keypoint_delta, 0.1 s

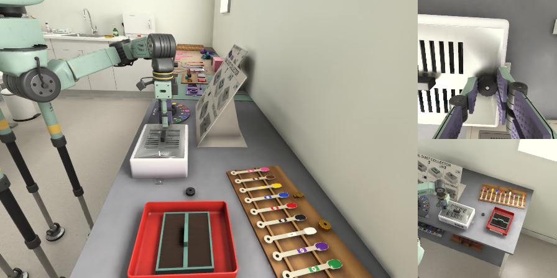R -140 321 677, -1 100 -1, -13 0 99, 23. Base. Camera 415, 3 50 87, 100 -5 0

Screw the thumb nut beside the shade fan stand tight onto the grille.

R500500501498500522506500477 B500500500
